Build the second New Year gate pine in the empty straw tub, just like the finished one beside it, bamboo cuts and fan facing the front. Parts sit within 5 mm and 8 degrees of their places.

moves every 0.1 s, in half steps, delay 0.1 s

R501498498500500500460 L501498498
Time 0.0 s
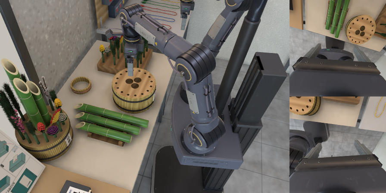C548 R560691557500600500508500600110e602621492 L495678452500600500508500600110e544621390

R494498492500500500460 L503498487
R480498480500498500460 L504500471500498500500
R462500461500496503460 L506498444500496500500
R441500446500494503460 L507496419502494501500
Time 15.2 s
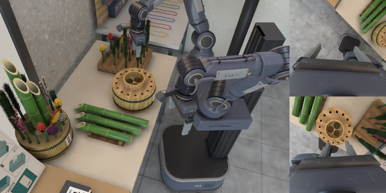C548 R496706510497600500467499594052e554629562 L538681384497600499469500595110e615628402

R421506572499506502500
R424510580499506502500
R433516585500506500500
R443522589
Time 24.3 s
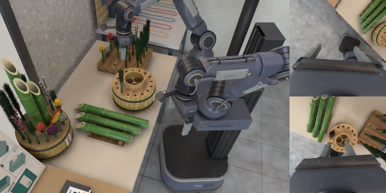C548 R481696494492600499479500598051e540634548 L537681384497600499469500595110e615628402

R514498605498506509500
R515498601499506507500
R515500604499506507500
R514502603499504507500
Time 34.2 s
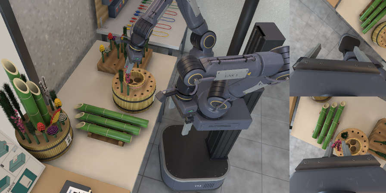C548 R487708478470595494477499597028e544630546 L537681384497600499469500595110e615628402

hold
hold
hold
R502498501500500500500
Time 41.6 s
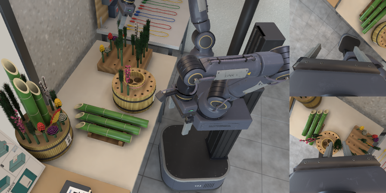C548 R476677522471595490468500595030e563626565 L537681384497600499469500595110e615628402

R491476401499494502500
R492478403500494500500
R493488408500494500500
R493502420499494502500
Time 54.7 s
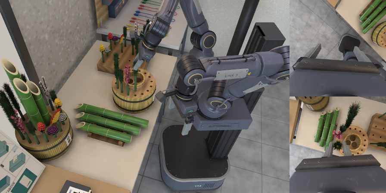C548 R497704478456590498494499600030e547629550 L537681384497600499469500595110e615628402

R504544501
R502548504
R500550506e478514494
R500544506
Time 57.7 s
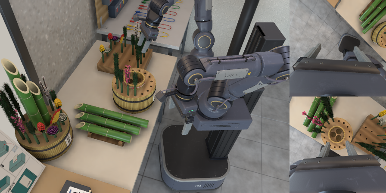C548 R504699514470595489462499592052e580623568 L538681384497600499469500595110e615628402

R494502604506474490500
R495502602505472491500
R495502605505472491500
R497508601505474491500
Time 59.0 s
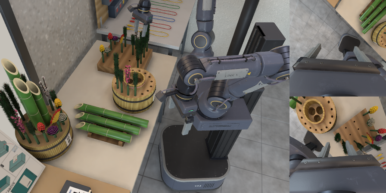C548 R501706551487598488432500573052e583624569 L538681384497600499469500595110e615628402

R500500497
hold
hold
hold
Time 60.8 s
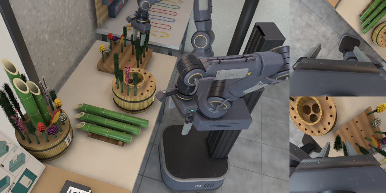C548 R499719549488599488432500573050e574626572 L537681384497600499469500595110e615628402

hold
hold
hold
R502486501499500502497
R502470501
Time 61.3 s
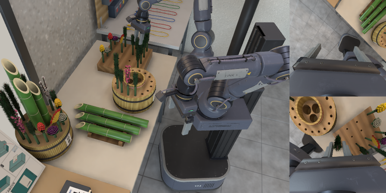C548 R499719549488599488432500573030e574626572 L537681384497600499469500595110e615628402

R503454500
R501440498
R502426501
R501418498500498500500
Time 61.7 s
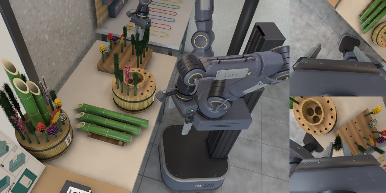C548 R499710549487598488432500573030e579624570 L537681384497600499469500595110e615628402

R497410492500488500500
R490414481500478500500
R479424463500472500500
R471436448500468500500e450512517
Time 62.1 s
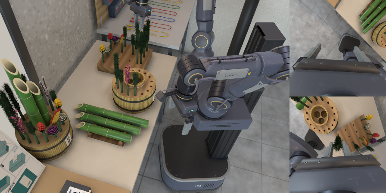C548 R498692547488598487426500567030e581624569 L538681384497600499469500595110e615628402

R463450436500466500500e432518517
R460462433500466500500
R458468426500466500500
R457470422500466500500
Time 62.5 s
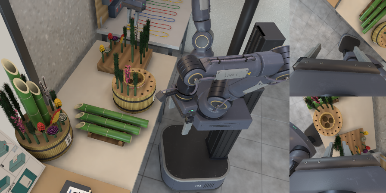C548 R491680534492599485412500547030e568627571 L537681384497600499469500595110e615628402

R455472421500466500500
R455474421499466502500
R455474421499466502500
R458478426499468502500
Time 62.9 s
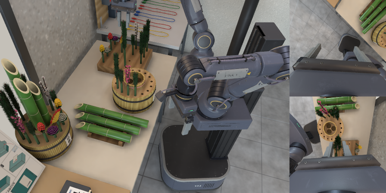C548 R480674517497599483403501523030e548633566 L537681384496600499469500595110e615628402

R462488432500468500500
R469502444502472501500
R481514464499480502500
R493520486499490502500
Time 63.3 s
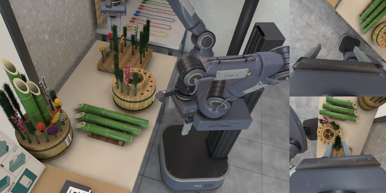C548 R472672502501599483400501499030e533640553 L537681384496600499469500595110e616628402

R500514500
hold
hold
hold
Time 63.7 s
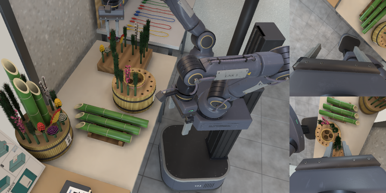C548 R470675500501598483400500495030e532641552 L537681384497600499469500595110e616628402

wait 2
R505500504
hold
R503498503
hold
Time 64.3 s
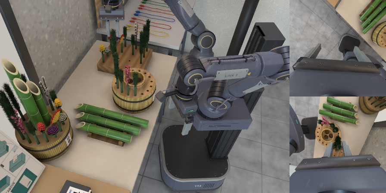C548 R471675501501598483400500495030e532641553 L537681384497600499469500595110e616628402

hold
R502512501
R502528501
R502546501
R501554498
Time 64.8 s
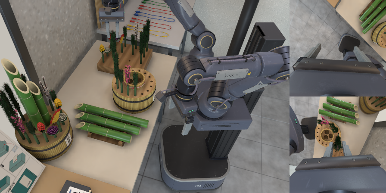C548 R470678501501599483400500495030e532641554 L537681384497600499469500595110e616628402

R503554500
R503550500
R506550502e494510519
R509548502
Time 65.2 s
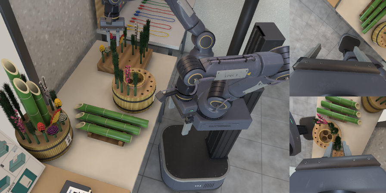C548 R470690500501599483400500495030e532642557 L537681384497600499469500595110e616628402

R509542502
R509532502
R506518502
hold
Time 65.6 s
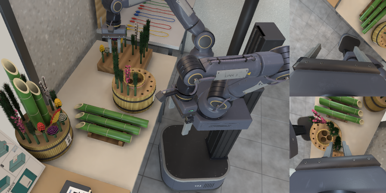C548 R471700500500598483400499495030e532643561 L537681384497600499469500595110e616628402

hold
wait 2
R504500501500498497518
hold
R503500503501500498500
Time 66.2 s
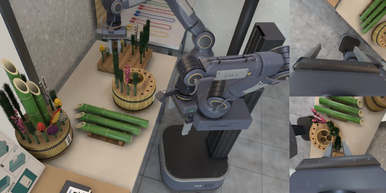C548 R472700500500598482400499495030e532643561 L537681384497600499469500595110e616628402

hold
hold
hold
R502496501
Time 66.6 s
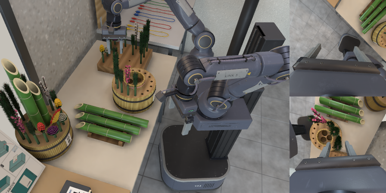C548 R472700501501599483400500495048e532643561 L537681384497600499469500595110e616628402

R503486503
R502474504
R502458507
R502448510
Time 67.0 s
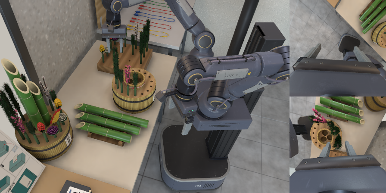C548 R472698501501599483400500495048e532643560 L537681384497600499469500595110e616628402

R502436513
R501434520500502500518
R497466548501510498500
R493506581501518498500
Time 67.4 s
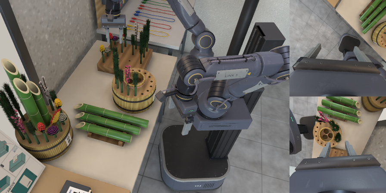C548 R472685504501598483400500495048e534641559 L537681384497600499469500595110e616628402

R491528601503522500500
R490528603503524500500
R490526603504526498500e520504541
R488528604504526498500
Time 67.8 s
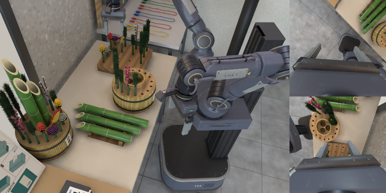C548 R469689523499599484401501510066e539639567 L537681384497600499469500595110e615628402

R490528603504524498500
R491528601504524498500
R491528604503524500500
R491528604503524500500
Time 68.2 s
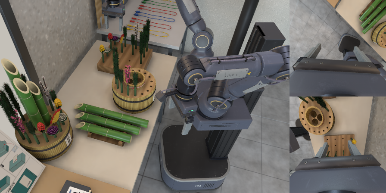C548 R467695545498599488404502529066e543640575 L537681384497600499469500595110e615628402

R491528604504524498500
R490530603504524498500
R491534601504524498500
R491536601503526500500
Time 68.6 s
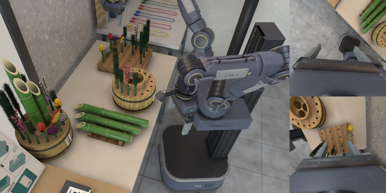C548 R464701568497599490411502546066e544643580 L537681384497600499469500595110e615628402

R491540601503526500500
R491544598504524498500e485538527
R492550591504524498500
R492556588504526498500
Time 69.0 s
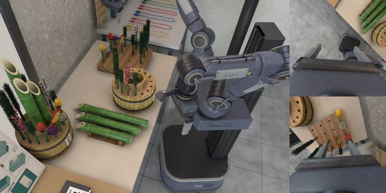C548 R462710589496600493421502562066e542649585 L537681384497600499469500595110e616628402

R491564583503524500500
R492572576503522500500
R494580564504520498500
R496588553504520498500
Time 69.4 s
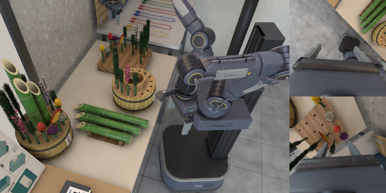C548 R460725608497600495434501575066e537659590 L537681384496600499469500595110e616628402

R497590534503516500500
R498588520503514500500
R501568508
R502542501502504501500
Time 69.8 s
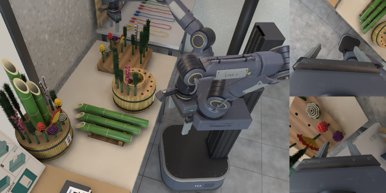C548 R459744616498600498444501583066e533669593 L537681384497600499469500595110e616628402

R501518498
hold
R501498498500500500500
hold
R501500498
R503510497
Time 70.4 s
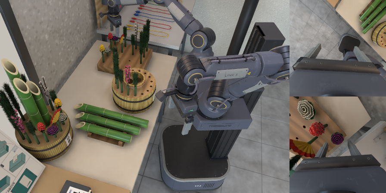C548 R459750616497600498446500584066e532672594 L537681384497600499469500595110e616628402

R501526496
R500542497
R500552497
R501546498
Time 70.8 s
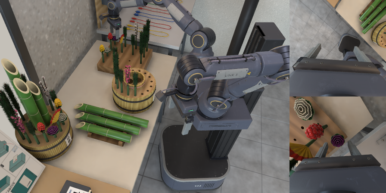C548 R458756616497600498445500584066e531674594 L537681384497600499469500595110e616628402

R501534498
R501518498
hold
hold
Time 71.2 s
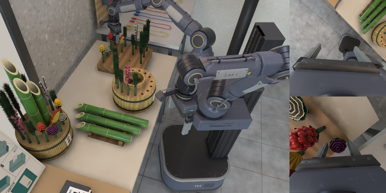C548 R458764615497600498445500584066e530678594 L537681384497600499469500595110e616628402

R503496500500500500483
hold
hold
hold
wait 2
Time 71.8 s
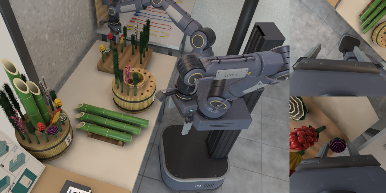C548 R458764616497600498445500584053e530678594 L537681384497600499469500595110e616628402

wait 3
R501498498
Re503506505
R501498496
hold
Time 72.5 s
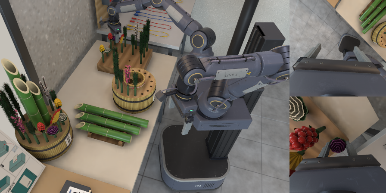C548 R458764616497600498446500584051e530678595 L537681384497600499469500595110e616628402

hold
R501484498
R501470498
R501452498
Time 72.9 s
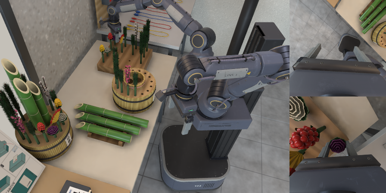C548 R458761615497600498445500584051e531677595 L537681384497600499469500595110e616628402

R503440497
R501424498
R503414500
R503406500500504500500
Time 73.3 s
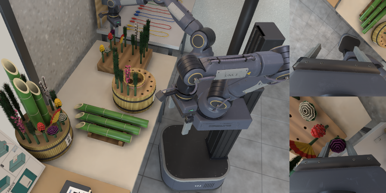C548 R458748615497600498445500584051e532672594 L537681384497600499469500595110e616628402

R503402497500506500500
R505398491500508500500
R509396484500510500500
R514398472500512500500
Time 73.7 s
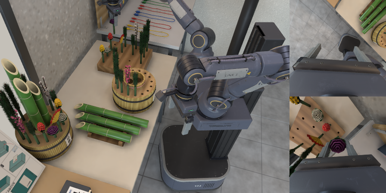C548 R459727614497600498450500586051e534664590 L537681384497600499469500595110e616628402

R520410459500512500500
R529426440500512500500
R536444423500514500500
R541468411498514499500e551444484
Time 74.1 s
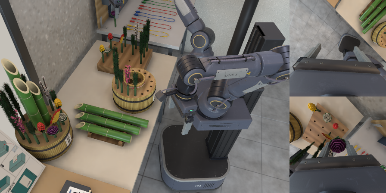C548 R463709604497600499458499591051e540652586 L537681384497600499469500595110e616628402

R543486405498514499500
R543498405500512500500
R545502404499512502500
R545504404498512499500
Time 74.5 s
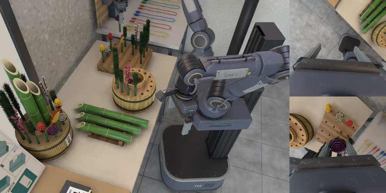C548 R472707583497600499467499594051e551640581 L537681384497600499469500595110e615628402

R545504404498512499500
R545506404500512500500
R545506406500512500500
R543508405498512499500
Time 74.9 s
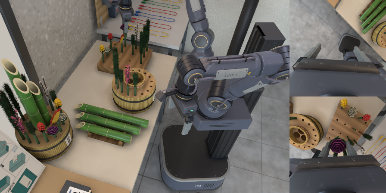C548 R481709562497600500476499597051e558633576 L537681384497600499469500595110e615628402

R542508407497514500500
R545508404499514502500
R545508404500512500500
R543510405500512500500e495496488
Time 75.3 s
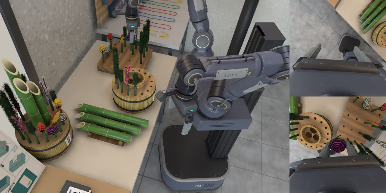C548 R490711542496600500486500599051e562629571 L537681384497600499469500595110e615628402

R545510406498512499500
R545510406498512499500
R543510405500512500500
R543510405500514500500
